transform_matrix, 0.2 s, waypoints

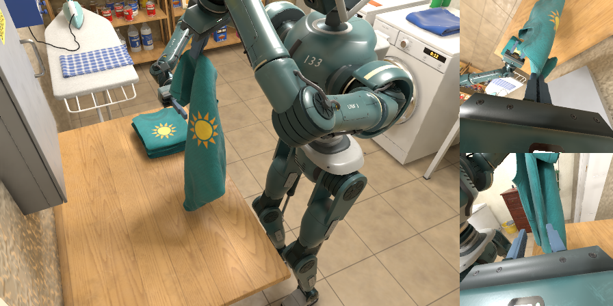R 382 -138 307, -14 98 -16, 99 14 1, 40. L 399 -6 565, 20 -38 -90, 87 49 -1, 3. Base. Camera 641 690 928, -31 -67 -68, -91 42 0
right matrix: -0.032 0.990 -0.136 0.382 0.159 0.140 0.977 -0.138 0.987 0.010 -0.162 0.307; gripper: 0.040
left matrix: -0.451 0.870 0.198 0.399 0.784 0.492 -0.377 -0.006 -0.426 -0.015 -0.905 0.565; gripper: 0.003
base: 0.000 0.000 0.000

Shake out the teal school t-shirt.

right matrix: -0.024 0.994 -0.110 0.370 0.148 0.112 0.983 -0.126 0.989 0.007 -0.150 0.305; gripper: 0.038
left matrix: -0.450 0.871 0.198 0.399 0.785 0.492 -0.377 -0.006 -0.426 -0.014 -0.905 0.565; gripper: 0.005
